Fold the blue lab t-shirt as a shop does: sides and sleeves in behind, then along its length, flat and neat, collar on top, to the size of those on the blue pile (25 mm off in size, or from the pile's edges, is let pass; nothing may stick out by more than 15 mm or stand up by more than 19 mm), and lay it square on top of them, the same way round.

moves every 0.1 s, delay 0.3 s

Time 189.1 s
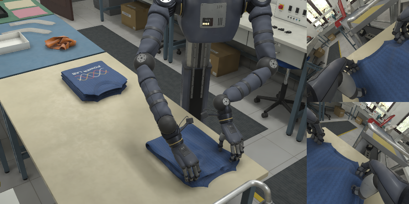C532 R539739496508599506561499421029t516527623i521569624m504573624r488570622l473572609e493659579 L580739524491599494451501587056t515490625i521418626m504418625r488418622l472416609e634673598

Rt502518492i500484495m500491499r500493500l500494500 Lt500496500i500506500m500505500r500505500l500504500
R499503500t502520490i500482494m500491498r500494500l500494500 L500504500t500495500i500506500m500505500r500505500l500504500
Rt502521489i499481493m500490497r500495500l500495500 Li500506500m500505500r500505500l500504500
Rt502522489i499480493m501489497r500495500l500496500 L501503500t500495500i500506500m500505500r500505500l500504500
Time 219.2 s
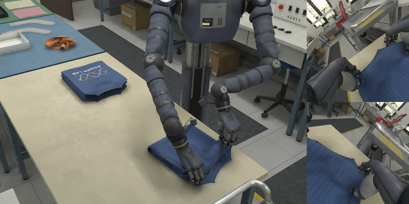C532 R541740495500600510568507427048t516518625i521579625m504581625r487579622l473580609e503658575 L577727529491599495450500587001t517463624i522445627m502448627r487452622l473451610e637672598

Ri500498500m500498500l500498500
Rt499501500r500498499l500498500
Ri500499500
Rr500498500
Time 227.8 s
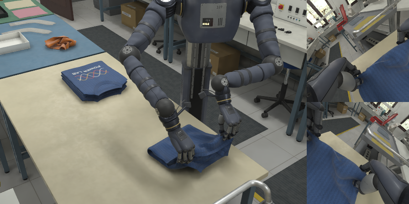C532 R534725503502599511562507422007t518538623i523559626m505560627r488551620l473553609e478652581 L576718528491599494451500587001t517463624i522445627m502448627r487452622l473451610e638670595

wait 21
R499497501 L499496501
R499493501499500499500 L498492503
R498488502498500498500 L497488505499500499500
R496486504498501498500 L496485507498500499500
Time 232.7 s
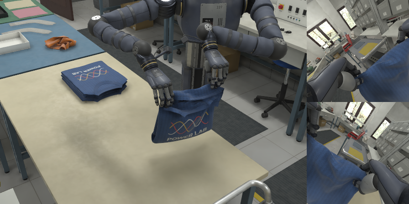C532 R515669519518597482543476413007t517539623i523560626m505561627r488552620l473552609e442629609 L560662539500597475468524592001t517462624i522445627m502448627r487452622l473451610e631642578

R498495502 L500495499
hold
hold
L500500500
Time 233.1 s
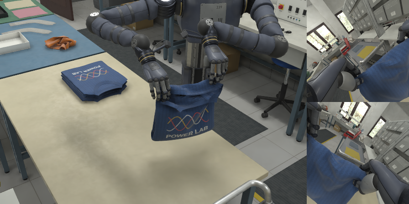C532 R512664521517596480539475411007t517539623i523560626m505561627r488552620l473552609e440626612 L559657538499596473474526593001t518462624i522445627m502448627r487452622l473451610e631639577

hold
hold
hold
hold
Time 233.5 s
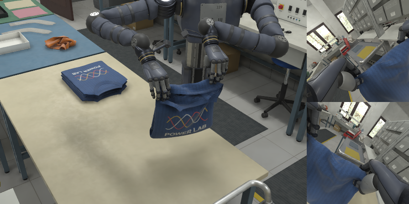C532 R512664521517596480539475411007t517539623i523560626m505561627r488552620l473552609e440626612 L559657538499596473474525593001t518462624i522445627m502448627r487452622l473451610e631639577

hold
hold
hold
hold
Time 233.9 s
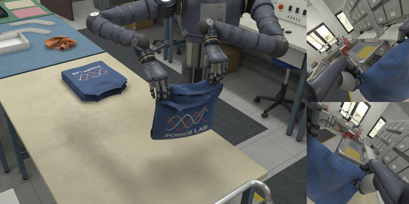C532 R512664521517596480539475411007t517539623i523560626m505561627r488552620l473552609e440626612 L559657538499596473474525593001t518462624i522445627m502448627r487452622l473451610e631639577

hold
hold
hold
hold
hold
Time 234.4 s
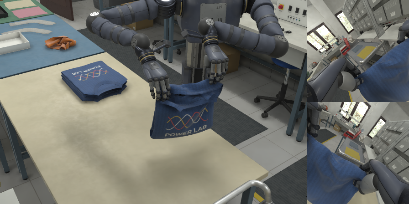C532 R512664521517596480539475411007t517539623i523560626m505561627r488552620l473552609e440626612 L559657538499596473474525593001t518462624i522445627m502448627r487452622l473451610e631639577

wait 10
B500500498
B500500494
B500500488
B500500482
B500500476
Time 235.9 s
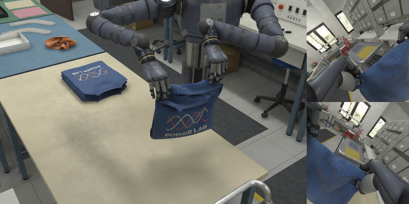C532 R512664521517596480539475411007t517539623i523560626m505561627r488552620l473552609e440626612 L559657538499596473474525593001t518462624i522445627m502448627r487452622l473451610e631639577

R499500501 B500500470
L499499501 B500500464
R499499501500501500500 B500500459
R499499501 B500500454
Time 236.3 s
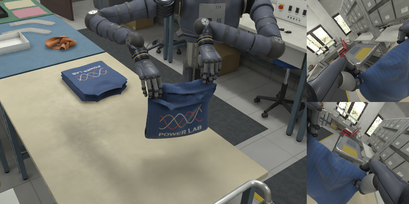C532 R503664525516596479533475409007t517539623i523560626m505561627r488552620l473552609e438626619 L551657539497596473480525595001t518462624i522445627m502448627r487452622l473451610e626639574

B500500449
L499500500 B500500443
B500500439
B500500435
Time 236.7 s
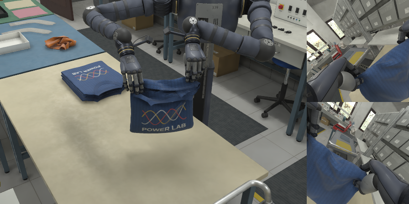C532 R485664535513597477521475405007t516539623i523560626m505561627r488552621l473552609e433626635 L535657542494596474492525596001t518462624i522445627m502448627r487452622l473451610e614639568

B500500431
R500499501 B500500427
B500500424
B500500422
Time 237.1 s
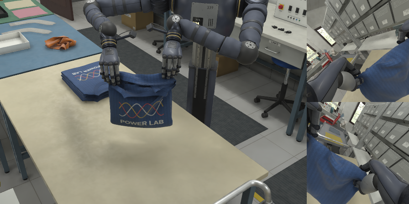C532 R462664553508597475503475403007t516539623i523559626m505561628r488553621l473552609e429626660 L511657551489596476510525596001t519462624i522445627m502448627r487452622l473451610e596639561

R500499501 B500500420
L501499501 B500500417
B500500415
L500499502499501500500 B500500414
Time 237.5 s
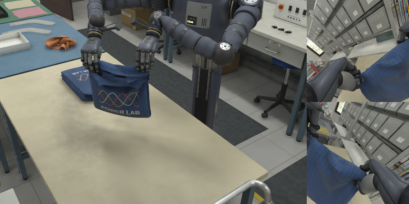C532 R439664581503597474480475405007t515539623i523559626m505561628r487553621l473552609e431626692 L486657567484596479532525591000t519462624i522445627m502448627r487453622l473451610e571639558

B500500414
L501499500500500500500i497529486 B500500414
B500500414
R501500500 B500500414
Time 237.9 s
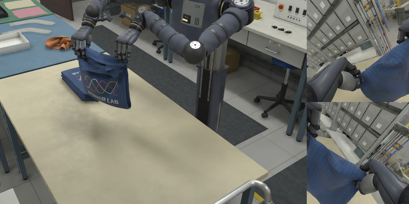C532 R421664617496596474457475413007t514539623i523559626m505561628r487553621l473552609e442626726 L464657592479596483555526580000t520462624i521445627m502449627r487453622l473451610e544639561

Rt507537480 L501500500 B500500415
B500500417
Ri496476489 B500500420
Rt507538479m499482491 B500500422
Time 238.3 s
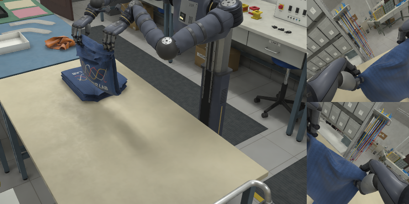C532 R413665657489596476436475427007t514539623i523559626m505561628r487554621l473552609e461626757 L448657622476596489573526563000t520461624i521444627m502449627r487453621l473451610e517638572

B500500424
B500500427
B500500432
Rm503482492 B500500436
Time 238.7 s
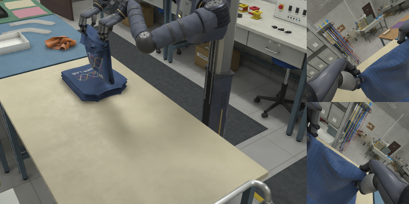C532 R415665694484596479421475444006t512538623i523558626m503561627r487554621l473552609e486626781 L441657652474596495586526544000t521460624i521444627m502449627r487453621l473451610e496639587

R500499499 B500500440
Lt500461477 B500500444
B500500449
Ri496477489 B500500454
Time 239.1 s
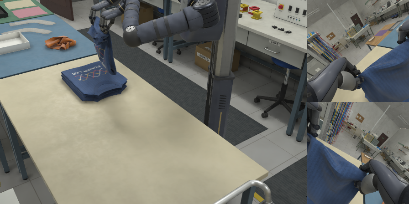C532 R424665725480596483411475462006t512538623i524558626m503561627r487553621l473552609e512626795 L440657679473596501593526526000t521460624i521444627m503449627r487453621l473451610e481639604

B500500460
L500500498 B500500465
R500499498i498476489 B500500471
B500500477
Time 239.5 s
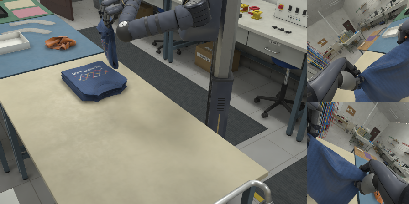C532 R434664746478596486406475475006t511538623i522557626m504561628r487554621l473552609e533626803 L443657698474596505596526511000t522460624i521443627m503450627r487453621l473451610e472639619

B500500483
R499500499l500499500 L500499498 B500500489
B500500494
R500500499 B504500490
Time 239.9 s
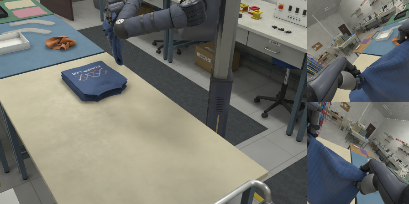C532 R441664757477596488405475483006t511538623i522557626m504561628r487554621l473552609e545626806 L446657708474596507597526503000t522460624i521444627m503450627r487453621l473451610e468639628

B513500475
R500500501 L500500501 B521499458
R498502504t510539479 L498502504 B526499448
B525499451
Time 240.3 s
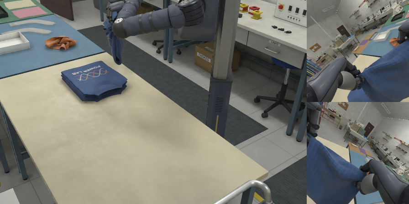C532 R443664761476596489404475486006t511538623i522557626m504561628r487554621l473551609e548626806 L447657711474596508597526500000t522460624i521444627m503450627r487453621l473451610e466639631

B519499463
B509500480
R503496495 L503497494
R503496494
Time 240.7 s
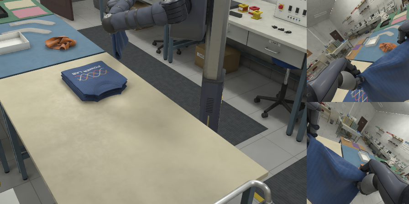C532 R446665781475597492403475500006t510538623i522557626m504561628r487554621l473551609e558626810 L443658732476596511596525487000t522460624i521444627m503450627r487453621l473451610e453639648

hold
Rm501481491
hold
hold
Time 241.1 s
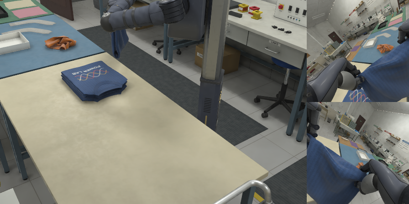C532 R449664782475596493403475502006t510538623i522557626m504561628r487554621l473551609e561626811 L445657733476596512595526485000t522460624i521444627m503450627r487453621l473451610e450639652

hold
Rt510540478
hold
hold
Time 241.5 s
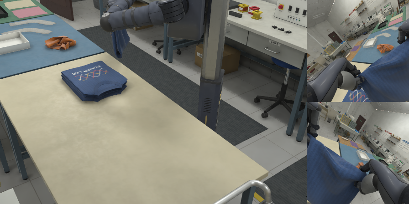C532 R448665783475597493403475502006t511538623i522556626m506561628r487554621l473551609e560626811 L444657734476596512595526485000t522460624i521443627m503450627r487453621l473451610e450639652

hold
hold
hold
hold
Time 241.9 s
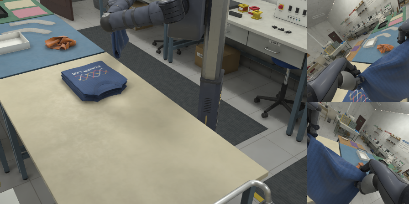C532 R448664783475596493403475502006t511538623i522556626m506561628r487554621l473551609e560626811 L444657733476596512595526485000t522460624i521443627m503450627r487453621l473451610e450639652

hold
hold
L500500500
hold
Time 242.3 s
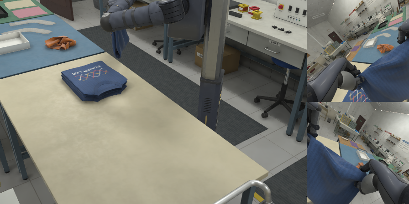C532 R448664783475596493403475502006t511538623i522556626m506561628r487554621l473551609e560626811 L444657733476596512595526485000t522460624i521443627m503450627r487453621l473451610e450639652

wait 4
R498500500500501500500 L497499499500501500500
R496499499500502500500 L494499499
R494499498500503501500 L489499499500502501500
R492499498500503501500 L486499498500504501500
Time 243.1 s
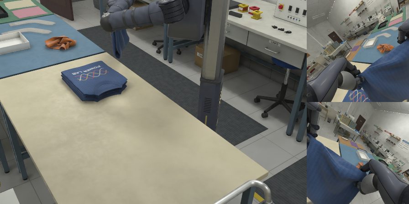C532 R448664783475596493403475502006t511538623i522556626m506561628r487554621l473551609e560626811 L444657733476596512595526485000t522460624i521443627m503450627r487453621l473451610e450639652

R490499498500504501500 L482499497500505501500
R488499497501506502500 L479499498501506501500
R486499496501507502500 L475499497501506501500
R484499494501507502500 L472499496501507502500
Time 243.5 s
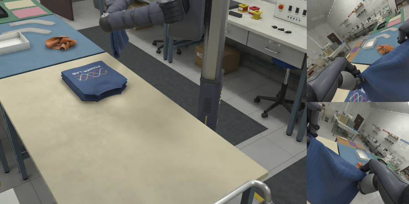C532 R446664783474596493404474505006t510538623i522556626m506561628r487555622l473551609e558627811 L440657733475596512595527481000t522460624i521443627m503450627r487453621l473451610e449638649

R484498494500507502500 L471499496501507502500e494496479
R484499493500508502500 L471499496500508502500e494494480
R485499492501508502500 L471499496500508502500e495495480
R486500490501508502500 L470499496501508502500
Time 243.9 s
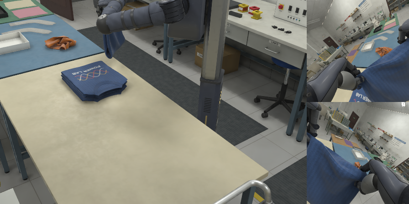C532 R440664781471596497405472514006t510538623i522556626m506561628r487555622l473551609e551631810 L429657732475596515592528473000t522460624i521443627m503450627r487453621l473451610e446638641

R486500489501509502500 L471499495501508502500
R486500488501509502500 L471500495501509502500
R486500488501509502500 L471500495502509502500
R485500488501509502500 L471500494502509502500
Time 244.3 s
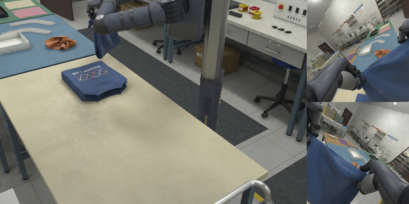C532 R433664778468595501408469525006t510538623i522556626m506561628r487555622l473551609e543635807 L416656731475595519587531462000t522460624i521443627m503450626r487453621l473451610e444636633

R485500488501509502500 L471500494501509502500
R485500488501510502500 L471500495501509502500
R485501487501510502500 L471500495501509502500e498493491
R485501486502509502500 L471501494502509502500e498493491
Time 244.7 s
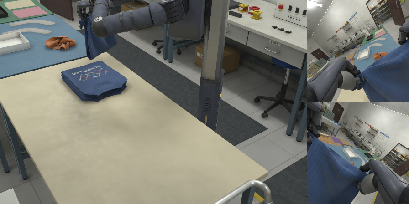C532 R426664773466594506413466536006t509538623i522556626m507561628r487555622l473551609e533640803 L404657729475594524581534451000t523460624i521443627m503451626r487453621l473451610e443636626

R485501485502509502500 L471501493502510502500
R484501485502510502500e473503481 L472502493501510502500
R484502484501510501500 L472502494501510502500t498463478i497532485
R484503483501510501500 L471503494502510501500
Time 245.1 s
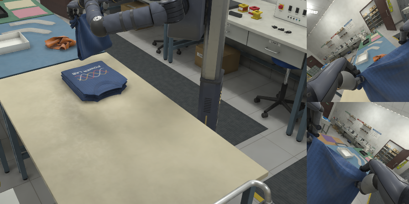C532 R419664768465593513420463547006t509538623i522556626m507561628r487556622l473551609e521644797 L391657728476593528572537441000t523459624i521443627m503451626r487453621l473451610e443633622

R484505481502510502500 L471504494502510501500
R484505481502510502500 L472504493502509502500
R486504482502509502500 L474504493502508502500
R488503483502508501500 L478504494501508502500
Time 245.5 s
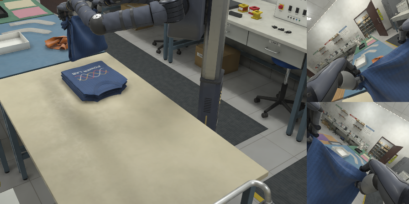C532 R412666762466592520428461558006t509538623i522556625m507561628r487556622l473551609e510646787 L379658725479592534562539432000t525458623i521443628m503453625r487453621l473451610e442631622

R490503486501507501500 L482503496501507502500
R492503489500506501500 L486503497501505502500
R494503492500504501500 L490503498500504501500
R496501494501503501500 L493502498500503501500
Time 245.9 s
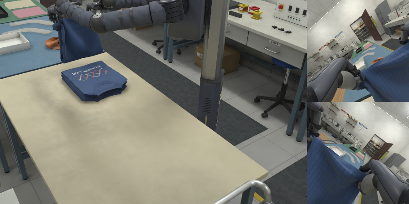C532 R406668754467590527438457566006t508538623i522556625m507561628r487556622l473551609e500648776 L367660723482590539552542426000t525457623i521443628m503454624r487453621l473451610e443631629

hold
R500500499 Lm501506496
hold
hold
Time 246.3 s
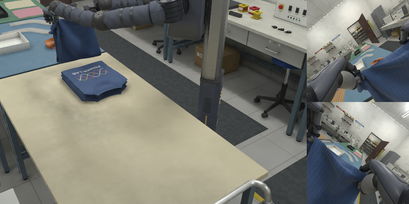C532 R403669750467590530443456569006t508538623i522555625m507561628r487556622l473551609e495648769 L362661722483590541546544423000t525457623i521443628m504457623r487453621l473451610e443631636

hold
hold
hold
hold
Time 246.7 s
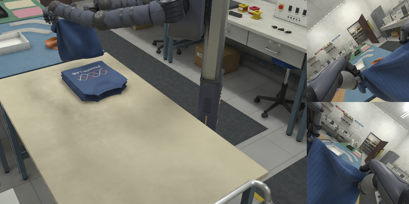C532 R402669750467590530443456570006t508538623i522555625m507561628r487556622l473551609e495649769 L362661722483590541546544423000t525457623i522443628m505457623r487453621l473451610e444631636

L500499500
hold
hold
hold
